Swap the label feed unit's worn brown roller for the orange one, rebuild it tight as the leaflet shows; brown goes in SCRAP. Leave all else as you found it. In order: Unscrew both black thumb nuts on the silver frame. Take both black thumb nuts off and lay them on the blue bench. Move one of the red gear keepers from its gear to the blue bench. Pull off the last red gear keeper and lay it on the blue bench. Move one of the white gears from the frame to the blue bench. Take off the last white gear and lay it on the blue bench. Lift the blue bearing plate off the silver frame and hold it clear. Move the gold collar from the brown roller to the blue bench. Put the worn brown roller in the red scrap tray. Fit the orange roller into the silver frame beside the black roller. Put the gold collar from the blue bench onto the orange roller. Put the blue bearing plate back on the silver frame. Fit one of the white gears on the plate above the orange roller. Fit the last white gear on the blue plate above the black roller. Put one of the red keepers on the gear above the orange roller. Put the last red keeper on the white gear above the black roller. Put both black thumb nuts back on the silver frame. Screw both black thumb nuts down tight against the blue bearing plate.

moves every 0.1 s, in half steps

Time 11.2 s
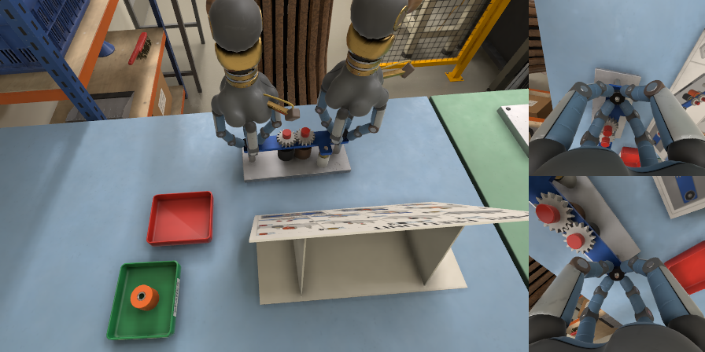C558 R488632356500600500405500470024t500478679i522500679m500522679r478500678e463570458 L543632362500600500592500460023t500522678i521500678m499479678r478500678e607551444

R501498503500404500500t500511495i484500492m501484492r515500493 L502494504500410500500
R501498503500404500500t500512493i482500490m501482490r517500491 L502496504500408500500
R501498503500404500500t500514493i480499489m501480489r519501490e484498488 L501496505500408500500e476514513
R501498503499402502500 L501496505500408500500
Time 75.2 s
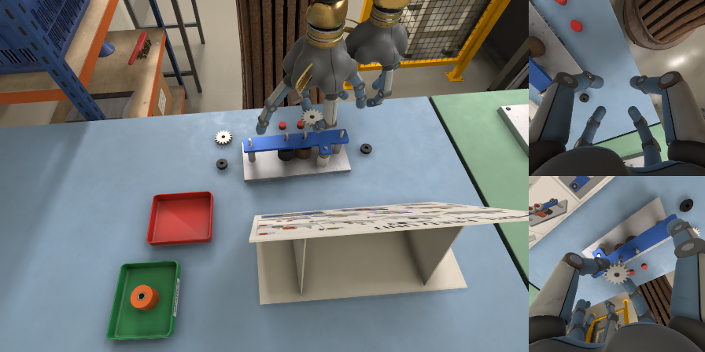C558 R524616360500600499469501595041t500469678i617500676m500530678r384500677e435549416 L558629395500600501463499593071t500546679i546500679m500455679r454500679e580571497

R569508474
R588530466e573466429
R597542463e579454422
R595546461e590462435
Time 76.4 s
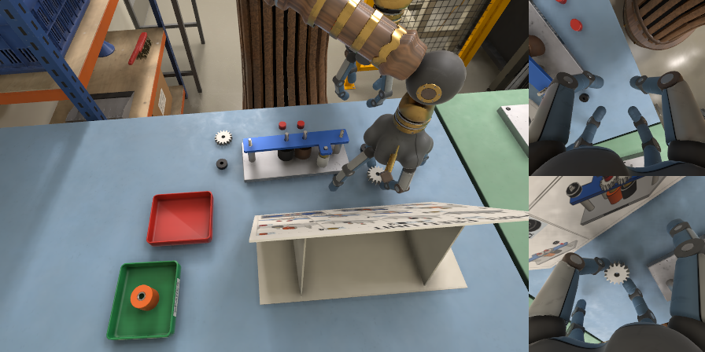C558 R565648343499600501469499595041t500469678i616500676m500530678r384500677e485537396 L559630395500600501463499593071t500546679i546500679m500455679r454500679e580571497

R496524502
R496512502
hold
hold
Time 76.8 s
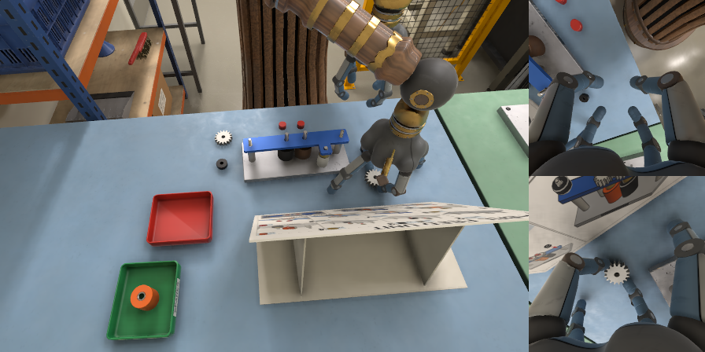C558 R565652343500600500469500595041t500469678i616500676m500530678r384500677e487538397 L559630395500600501463499593071t500546679i546500679m500455679r454500679e580571497

hold
hold
hold
R497498501
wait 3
Rt500506498m500492497
R499500502t500501500m500499500
Rt500499500m500501500
R498498503t500498500m500501500
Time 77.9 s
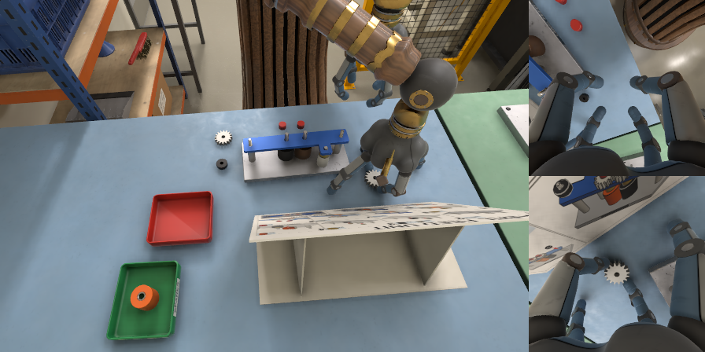C558 R564652343500600500469500595044t500468679i616500676m499532679r384500677e487537397 L559629395500600500463499593071t500546679i546500679m500455679r454500679e580571497

Rt500498500m500502500
R499494502t500498500m500503500
R499488502t500493500i510500495m500508500r490500495
R496478502i517500491r483500491
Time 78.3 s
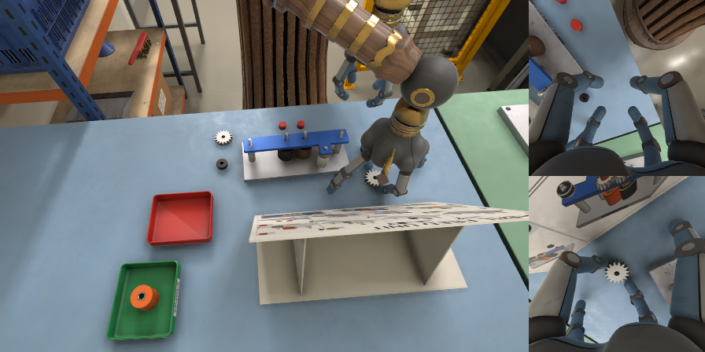C558 R564651343500600500469500595054t500463679i621500674m499536679r379500674e486538397 L559630395500600501463499593071t500546679i546500679m500455679r454500679e580571497

R487456499i517500490r483500490
R474436496i516500489r484500489
R449424488i513500490r487500491e430492481
R425418481i510500493r489500492 L497496501
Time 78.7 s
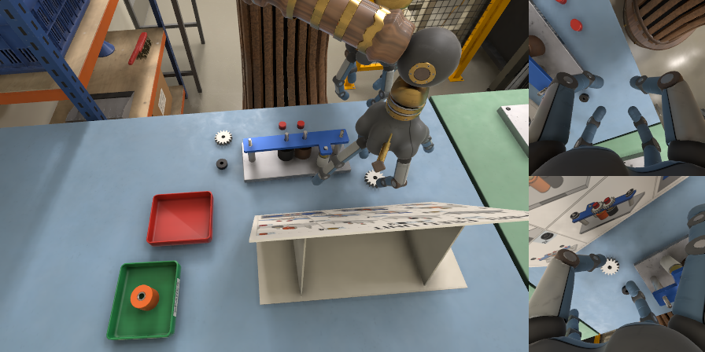C558 R557637341500600499469502595060t500460679i640500662m499540679r359500662e473538395 L559630395499600501463499593071t500546679i546500679m500455679r454500679e580571497

R402420474502498501500i506500495r493500495 L490488494498498499500
R386428472i503500497 L479476485498494499500
R377446468 L458464468500486500500
R375466467i505500496 L439458450500478500500
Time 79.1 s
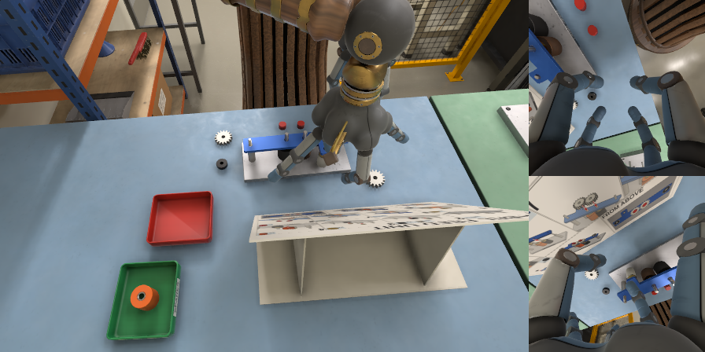C558 R532623334501600499468502595060t500460679i641500662m499540679r355500659e451537396 L552624390500600500456500590071t500546679i546500679m500455679r454500679e581571491

R376484466503498502500i505500496r499500499 L422468432500472500500e524480386
R376496466 L409486422502466501500
R378500467502498501500i503500497e433486511 L405502417501464503500
R383498470r498500498 L402512418498464503500
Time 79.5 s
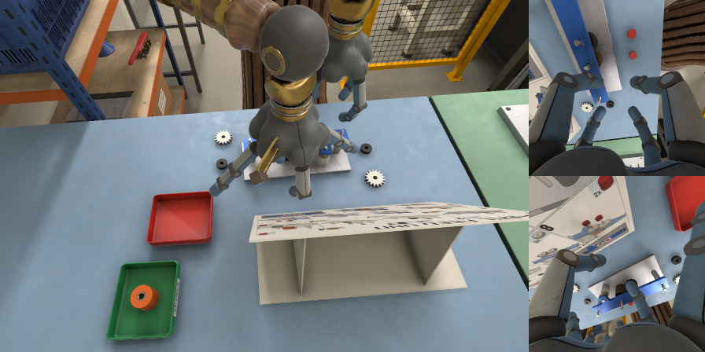C558 R505622326501600500467501594060t500460679i645500658m499540679r356500659e434536399 L532622372501600501434500575071t500546679i546500679m500454679r454500679e583565465

R398496476 L412526429498468503500
R420496482 L429536443498474503500
R444496488499498502500 L453532462498484503500
R467496492 L473522479498490503500
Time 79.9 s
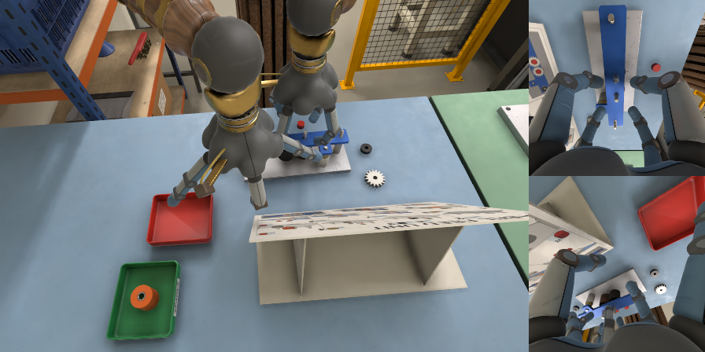C558 R489622322501600499466501594060t500460679i646500657m499540679r356500659e424534403 L518629360501600501422500563071t500546679i546500679m500454679r454500679e576556448

R488496497 L490510494
L500502500
R502498504
hold
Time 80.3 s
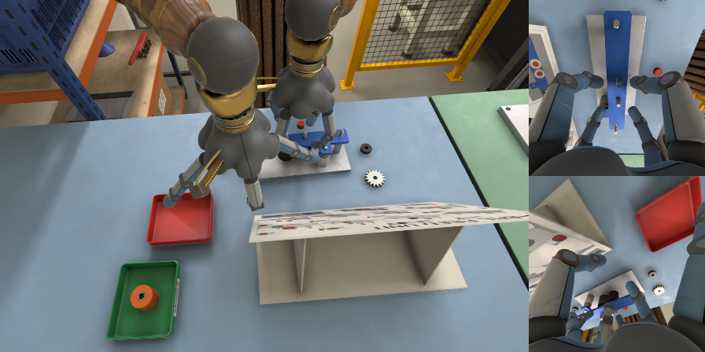C558 R488622321500600499466501594060t500460679i646500657m499540679r356500659e424534403 L517630360500600501422500562071t500546679i546500679m500454679r454500679e575556446

hold
hold
hold
hold
R505496503
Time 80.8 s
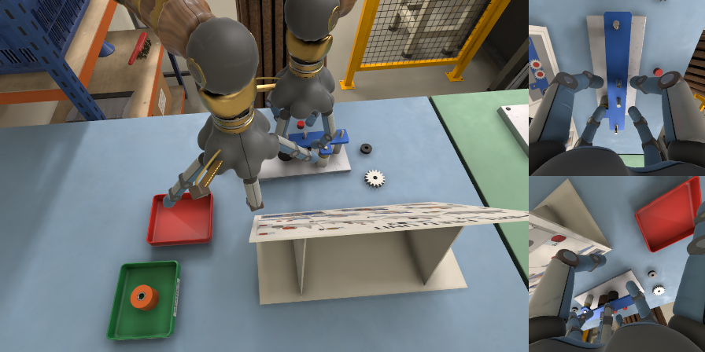C558 R488622321500600499466501594060t500460679i646500657m499540679r356500659e424534403 L517630360500600500422500562071t500546679i546500679m500454679r454500679e575556447

hold
hold
hold
L501506503
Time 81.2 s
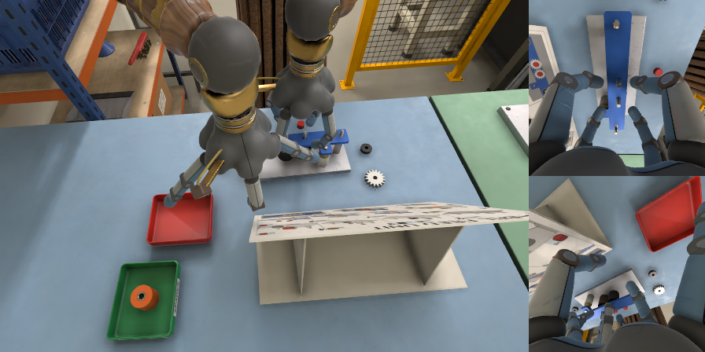C558 R488622321500600499466501594060t500460679i646500657m499540679r356500659e424534402 L517630360500600500422500562071t500546679i546500679m500454679r454500679e575556447

L501514503497500501500
L502520504
L502524504
L501520503
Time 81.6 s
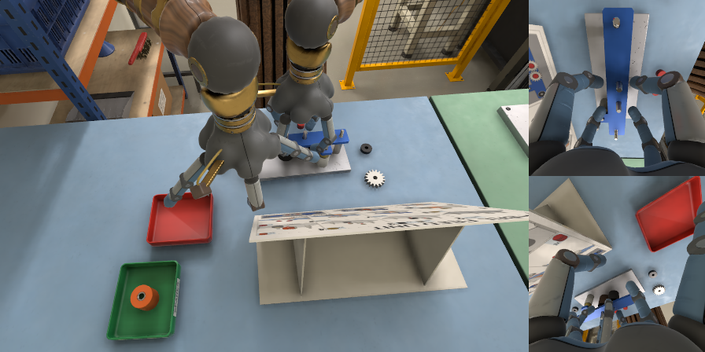C558 R488622321500600499466501594060t500460679i646500657m499540679r356500659e424534402 L517635360500600500422500562071t500546679i546500679m500454679r454500679e575556447

L501512503t500497500i497500500m500503500r503500500
L502504504t500495500i495500500m500506500r505500500
L502500504t500495500
Lt500495500i495500500m500505500r505500500
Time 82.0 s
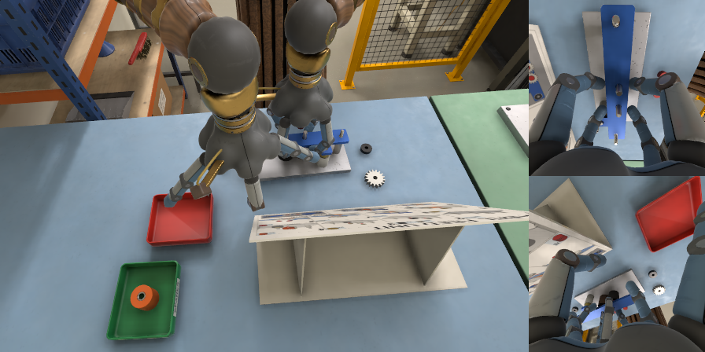C558 R488622321500600499466501594060t500460679i646500657m499540679r356500659e424534402 L517636360500600500422500562064t500542679i542500679m500458679r457500679e575556447

Lt500499500i495500500m500506500r505500500
Li495500500m500501500r505500500
Lt500496499i497500499m499504499r503500499
Lt500492497i493501497m499509496r508499497
Lt500488496i488501495m499515494r513499495
Lt500488495i486501494m499516493r514499494
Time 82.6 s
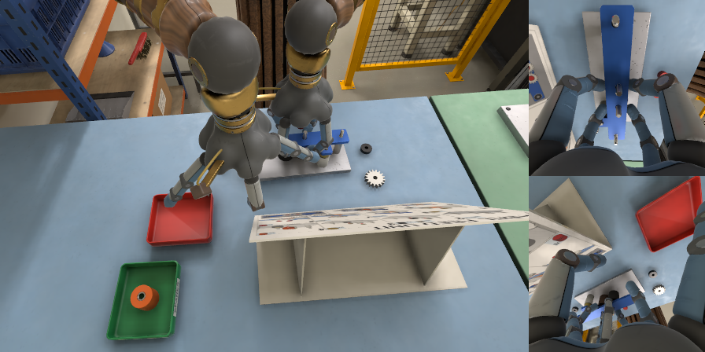C558 R488622321500600499466501594060t500460679i646500657m499540679r356500659e424534402 L517637360500600499422500562056t500538679i538499678m502463678r463502678e575556447

Lt500489496i487502495
Li487503495m497513495r511497496
Li487504495m496513495
Lr510496496
hold
Li488505495m495513495r510495496
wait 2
L502494504i488506495m494513495
hold
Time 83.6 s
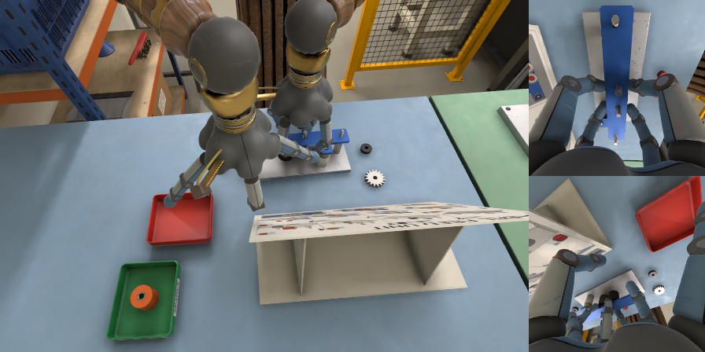C558 R488622321500600499466501594060t500460679i646500657m499540679r356500659e424534402 L517636360500600499422500562055t500538679i537498678m502464678r464502678e575556448

hold
Li487507495r510494496
hold
L503492502
L503482502i487508495m493513495r510493496
L502470504
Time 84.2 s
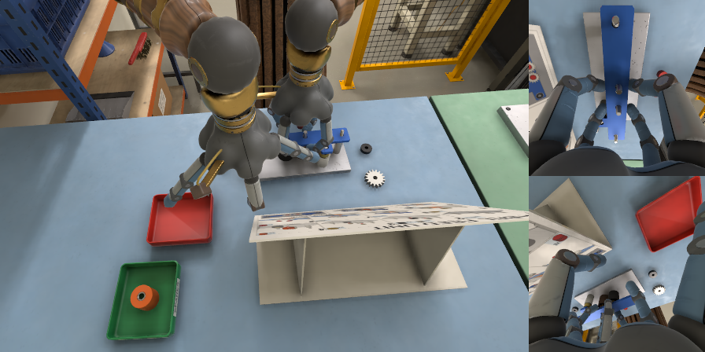C558 R488622321500600499466501594060t500460679i646500657m499540679r356500659e424534402 L517635360500600499422500562055t500538679i537499678m502464678r464502678e575556448

L502460504
L502452504
L503450502
L510456499500498500500i487509495r510492496
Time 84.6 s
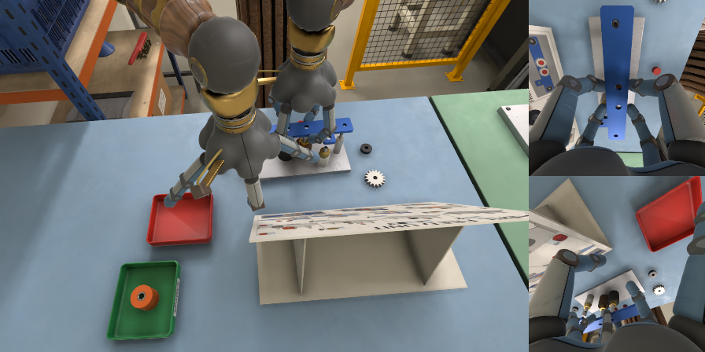C558 R488622321500600499466501594060t500460679i646500657m499540679r356500659e424534402 L517627360500600499422500562055t500538679i537499678m502464678r464502678e576557448

L522462494500494500500
L543472491501488498500m492512496
L568486485503480499500
R507492509t500506500m501495500r498500498 L591496477502472501500
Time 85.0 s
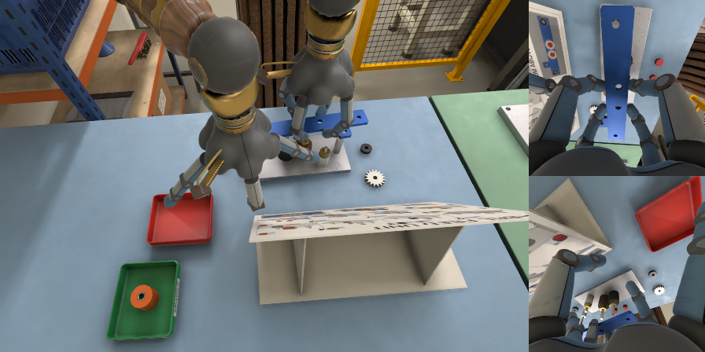C558 R488622321500600499466501594060t500460679i646500657m499540679r356500659e424534402 L526620357500600500416500555055t500538679i537499678m502463678r464501678e579557448

R515480518t500511500m501489500 L611498471500466500500
R530468536t500502499i499500501m500497499 L619502469498466499500m491513495e537498497
R546456560t500505498i495500504m500491497r501500500 L621508470500466500500
R563466582502498501500t500504500i500500501m500497500r497500497 L610518472500468500500
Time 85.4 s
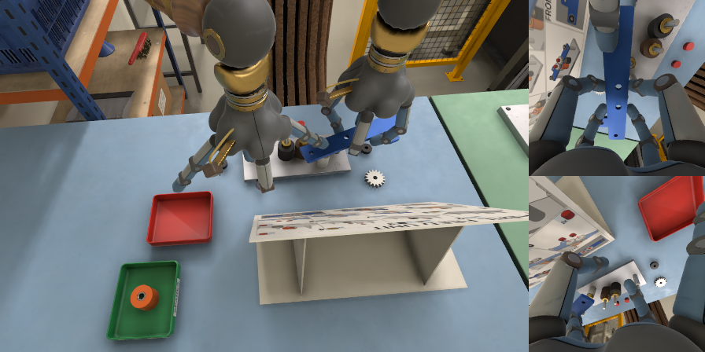C558 R493617326500600499466501594047t500467678i646500658m500533678r357500660e422535405 L547621351499600500406500535055t500538679i537499678m502463679r463502678e586557449

R579492598t500503501i501500499m500498501 L591530477498472499500
R586522605502498501500t500503501m500499502 L568532484499480497500t501490496r511491496
R584546604t500502499i501500499m500497499r496500496 L543524491498488499500
R573558593502498501500t500506497i495500504m500491496r499500499 L522512494498494499500
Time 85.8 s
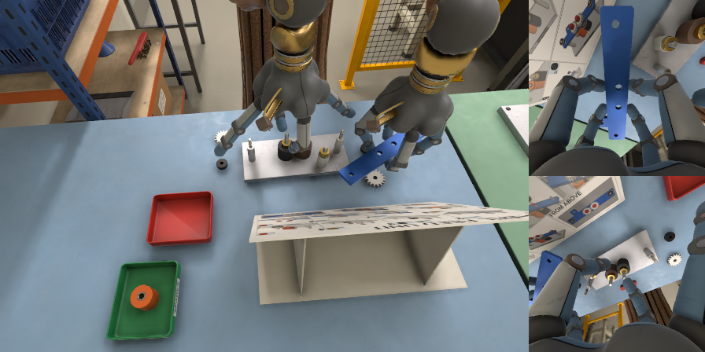C558 R510617347500600499465501594040t500471679i645500658m500530679r358500661e427543411 L565628346500600500401499517055t500538679i537499678m501463679r463501678e589557449

R558562574t500501499i501500500m500498499r496500497
R540552550501498498500t500503499i498500502m500495498r497500497
R521534527t500505498i494500505m500492497r501500501
R506516510t500507497m500490495r508500506
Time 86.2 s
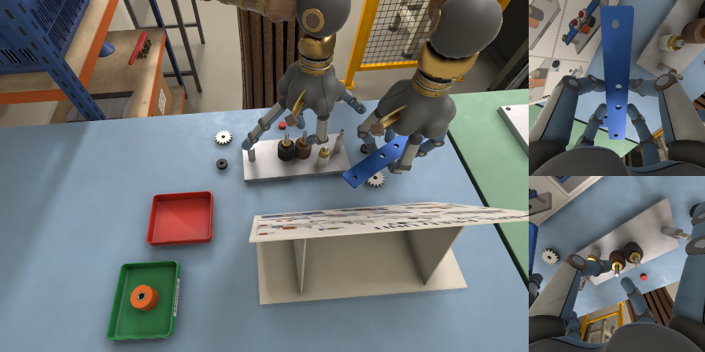C558 R521630361500600500463500593027t500476676i643500660m500523676r357500660e433548416 L567629346500600500401500515055t500538679i537499678m501463679r463501678e590557448

R501506505t500496502i503500497m500506503r497500498 L501498503
hold
hold
hold
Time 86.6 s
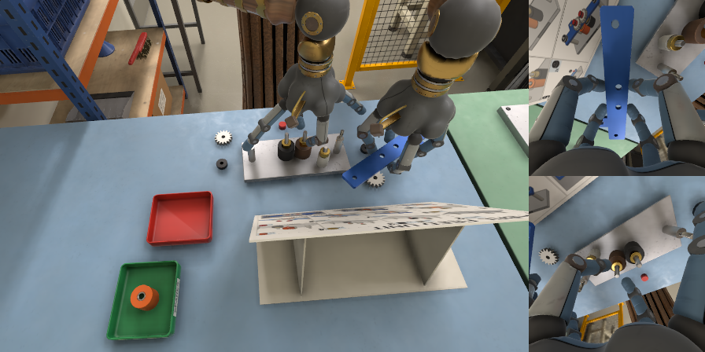C558 R521631361500600500463500593035t500473678i645500658m500527678r355500658e433549416 L567629346500600500401500515055t500538679i537499678m501463679r463501678e590557448

R501506503m500501501
R501514503
R501520503
R501524503
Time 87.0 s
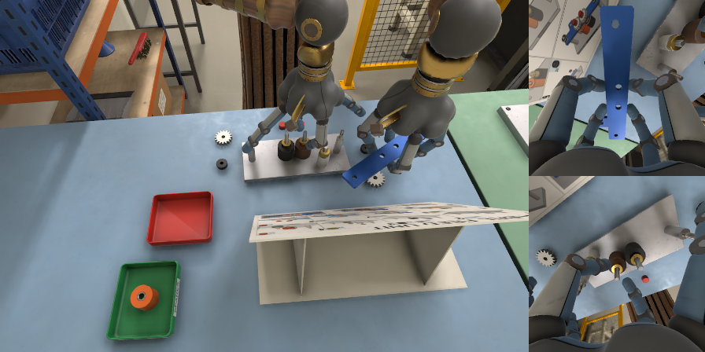C558 R521634361500600500463500593037t500472678i646500657m500529679r354500658e433549416 L567629346500600500401500515055t500538679i537499678m501463679r463501678e590557448

R501518503
R501510503t500502501m500497500
R501504503t500504501m500495500
Rt500505500m500494500
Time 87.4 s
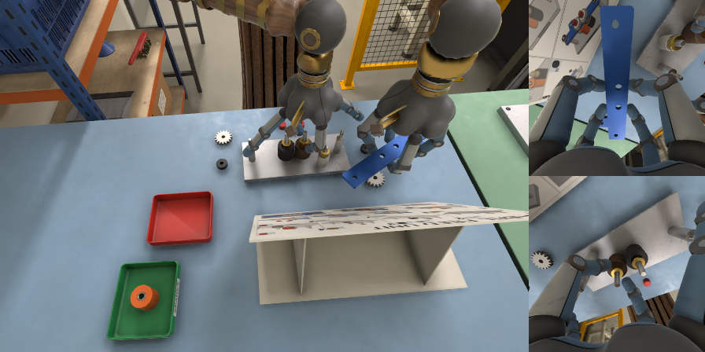C558 R521637361500600500463500593033t500474679i646500657m500526679r354500658e434550417 L567629346500600500401500515055t500538679i537499678m501463679r463501678e590557448

Rt500506500m500494500
Rt500506500m500494500
Rt500505500m500494500
Rt500501499m500494499
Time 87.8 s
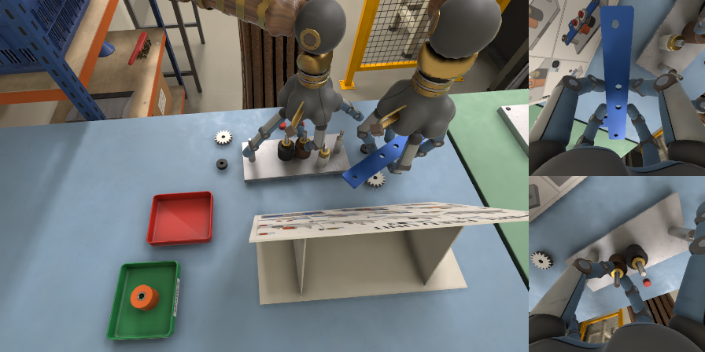C558 R521637361500600500463500593021t500480680i646500657m500520680r354500658e434550417 L567629346500600500401500515055t500538679i537499678m501463679r463501678e590557448

Rt500503499m500496498
R501488503t500506497i497500503m500492495r503500503
R501472503t500510495i494500505m500489493r508500506
R501448503t500510495i492500506m500488493
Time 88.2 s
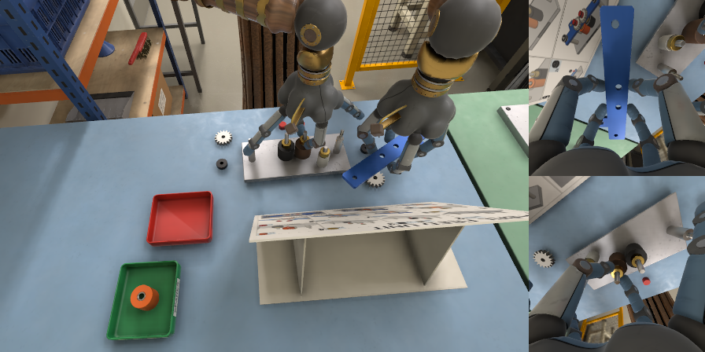C558 R521636361500600500463500593019t500480679i644500659m500519679r355500659e433549417 L567629346500600500401500515055t500538679i537499678m501463679r463501678e590557448

R501432503i492500506r508500506
R500434504i492500506r508500506
R496448507i492500505r508500505
R481474516i492500505r508500505
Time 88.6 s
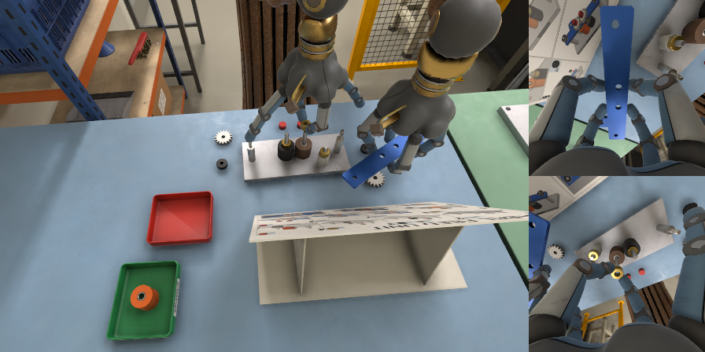C558 R520622362500600499463501593018t500481679i633500667m500519679r368500668e430547415 L567629346500600500401500515055t500538679i537499678m501463679r463501678e590557448

R462498529i492500505r508500505
R435524547i493500504r508500505e435484524
R410542560i493500504r509500505e416478536
R396556568i493500504r508500504
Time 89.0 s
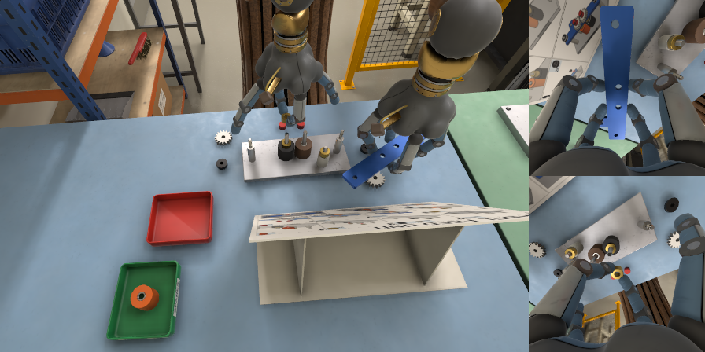C558 R507626370500600499463501593018t500481679i624500672m500519679r377500674e416544422 L567629346500600500401500515055t500538679i537499678m501463679r463501678e590557449

R397564571502500501500i494500503r506500503
R405566565i494500503r505500502
R419568557e451490555
R443566541e474498540
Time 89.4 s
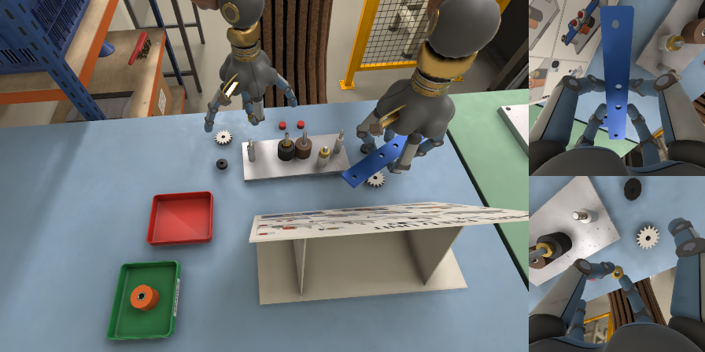C558 R486641384500600499463501593018t500481679i618500676m500519679r384500677e400542437 L567629346500600500401500515055t500538679i537499678m501463679r463501678e590557448

R466560526e492504521
R483546513e503508507
R494528506e508508502
R501512503
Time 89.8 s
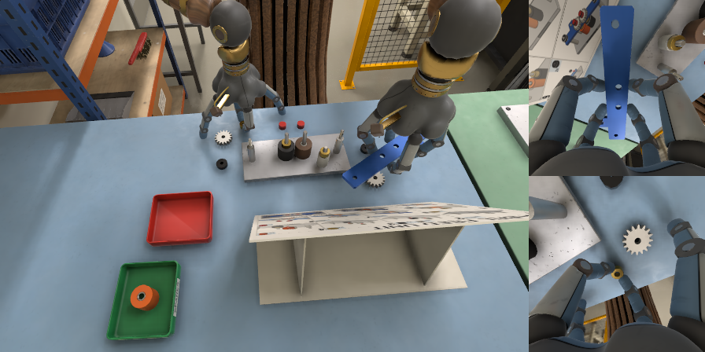C558 R481651387500600500463500593018t500481679i617500676m500519679r385500677e400543440 L567629345500600500401500515055t500538679i537499678m501463679r463501678e590557448

hold
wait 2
Rt500507497i499500501m500489495
R501500503t500503499m500495498
Rt500499500i500500499m500501500
